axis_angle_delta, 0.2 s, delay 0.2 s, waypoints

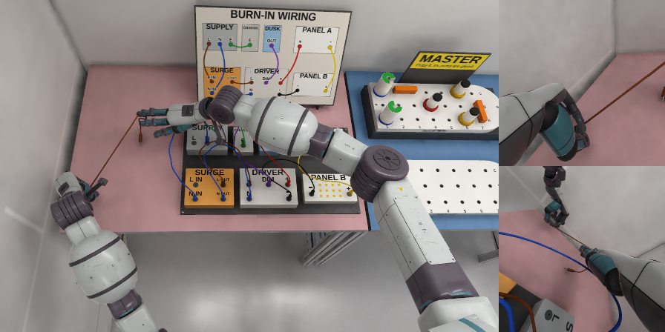R 864 162 114, 30 6 -95, 30 94 15, 35, tips 72 128 91, 37 177 120, 7 189 125. L 752 493 29, 17 -22 -96, -79 -62 0, 0, tips 27 -48 133, 27 -67 136, 9 -56 80. Base. Camera 216 198 1201, 38 -18 -91, -28 -96 7

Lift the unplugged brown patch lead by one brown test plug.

right position: 0.6 -0.5 0.4; rotation: 0.57 0.00 -0.82 4.4; gripper: 3.5; thumb: 0.0 0.0 0.0; index: 0.0 0.1 -0.1; middle: -1.7 -0.1 0.0
left position: -0.3 0.5 -0.4; rotation: 0.20 0.83 0.52 0.3; gripper: 0.1; thumb: 0.0 -1.4 -0.8; index: 0.3 1.5 -0.9; middle: 0.0 0.0 0.1
base: -0.1 0.0 -0.1
